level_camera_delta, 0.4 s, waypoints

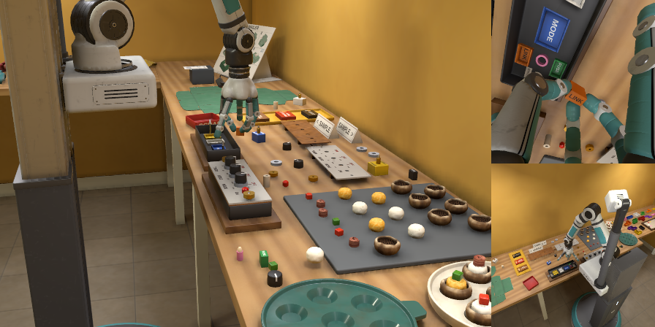R -20 429 1570, 0 100 0, 95 0 -30, 17, tips 0 -17 146, 99 -32 140, 11 17 147, -8 11 144, -99 -32 140. Base. Camera 528, 0 32 95, 100 1 0

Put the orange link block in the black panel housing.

R459500490500401501485t500507497i500500500m495490494r502499499l500500500
